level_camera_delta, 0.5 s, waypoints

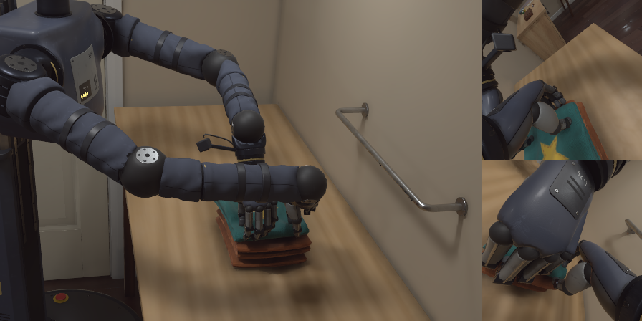R 179 771 1201, 15 98 15, -7 -15 99, 30, tips 15 25 124, 23 70 126, 6 69 126, -10 40 66, -21 39 60. L 67 770 1174, -4 99 11, -31 -12 94, 30, tips 15 -24 125, 21 -69 125, 4 -70 125, -12 -70 122, -28 -72 109. Camera 864, 3 46 89, 100 -7 0

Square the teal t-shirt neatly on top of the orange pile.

R500509501500500500499t500500500i500501500m500501500r500500500l500500499 L501509500500500500500t500499499i500500500m500500500r500500500l500500500
